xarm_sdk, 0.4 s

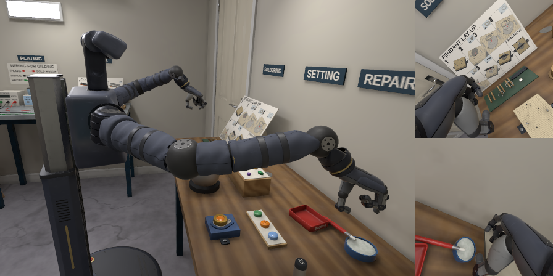R 613 -708 117, 9 -13 -99, 87 -47 14, 34, tips 16 14 111, 15 82 116, 6 44 74, -10 41 66, -22 39 60. L 529 200 203, 0 0 -100, -96 26 0, 19, tips 17 -23 106, 17 -70 107, 6 -43 74, -10 -40 66, -21 -39 60. Base. Camera 41 -1014 464, 40 86 -31, 91 -41 3
right.set_servo_cartesian([612.7, -707.7, 117.5, 171.8, 3.9, 61.0])
right.set_gripper_position(298)
right.move_thumb(15.7, 14.2, 110.7)
right.move_index(15.2, 81.8, 115.9)
right.move_middle(5.9, 43.8, 74.4)
right.move_ring(-9.6, 40.7, 65.6)
right.move_little(-21.6, 38.9, 59.9)
left.set_servo_cartesian([529.1, 199.9, 203.1, -180.0, -0.1, -105.2])
left.set_gripper_position(164)
left.move_thumb(16.9, -23.3, 106.3)
left.move_index(16.9, -70.1, 107.2)
left.move_middle(6.2, -43.4, 74.3)
left.move_ring(-9.9, -40.5, 66.1)
left.move_little(-21.5, -39.1, 59.7)
base.move(0.0, 0.0, 0.0)

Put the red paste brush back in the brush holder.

right.set_servo_cartesian([618.1, -696.0, 101.9, 173.0, 11.4, 63.0])
right.set_gripper_position(157)
right.move_thumb(16.7, 24.2, 106.7)
right.move_index(17.0, 69.9, 107.5)
right.move_ring(-9.7, 40.7, 65.7)
right.move_little(-21.4, 38.9, 60.1)
left.set_servo_cartesian([529.2, 200.1, 203.0, -180.0, -0.1, -105.2])
left.set_gripper_position(163)
left.move_thumb(17.0, -23.2, 107.2)
left.move_index(16.2, -70.2, 107.2)
left.move_middle(6.2, -43.5, 73.7)
left.move_ring(-10.0, -40.5, 66.2)
left.move_little(-21.0, -39.0, 59.0)
base.move(0.2, 0.0, 0.0)
